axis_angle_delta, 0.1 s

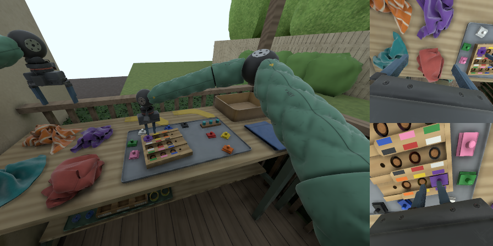R 756 91 887, 0 0 -100, -26 96 0, 27. L 739 451 1107, 0 0 -100, 0 -100 0, 110. Camera 146 -11 1315, 84 -14 -53, -16 -99 0

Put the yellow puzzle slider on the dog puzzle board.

right position: 0.0 -4.4 0.0; rotation: -0.03 0.02 1.00 2.8
left position: 0.0 0.0 0.0; rotation: 0.80 -0.58 0.18 0.1
